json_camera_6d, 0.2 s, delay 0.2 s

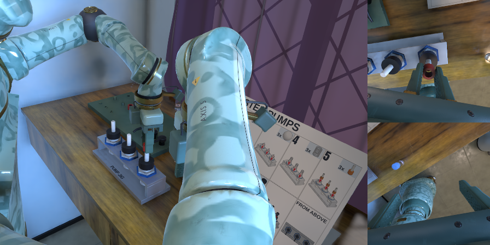R 19 110 478, -8 86 50, 39 49 -78, 110. L -96 60 815, -8 86 50, 33 49 -81, 22. Base. Camera 614, 8 -86 -50
{"right": {"position": [0.019, 0.110, 0.478], "rotation": [0.918, -0.127, 0.375, 0.387, 0.488, -0.782], "gripper": 0.110}, "left": {"position": [-0.096, 0.060, 0.815], "rotation": [0.942, -0.098, 0.321, 0.326, 0.495, -0.806], "gripper": 0.022}, "base": [0.000, 0.000, 0.000]}

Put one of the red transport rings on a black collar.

{"right": {"position": [0.019, 0.110, 0.478], "rotation": [0.918, -0.127, 0.375, 0.387, 0.488, -0.782], "gripper": 0.110}, "left": {"position": [-0.096, 0.069, 0.821], "rotation": [0.942, -0.098, 0.320, 0.326, 0.495, -0.806], "gripper": 0.000}, "base": [0.000, 0.000, 0.000]}
